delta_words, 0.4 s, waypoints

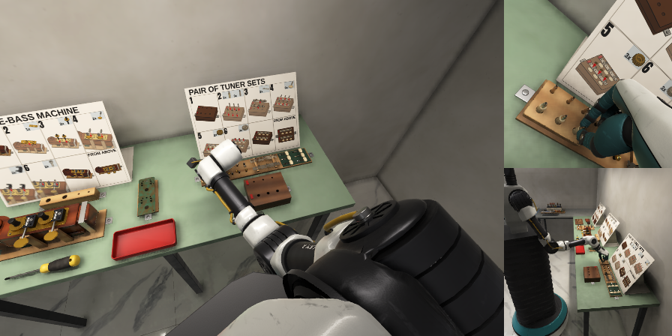R -113 699 544, 0 100 0, -26 0 96, 0, tips 15 37 124, 16 54 125, 6 44 73, -10 40 64, -21 39 58. Base. Head -38 52. Camera 747, 0 78 62, 100 0 0

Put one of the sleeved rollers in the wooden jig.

R right 25 up 43 near 11 cw 1t501508498i501494498m500500496r500500496l500500497 B500500500
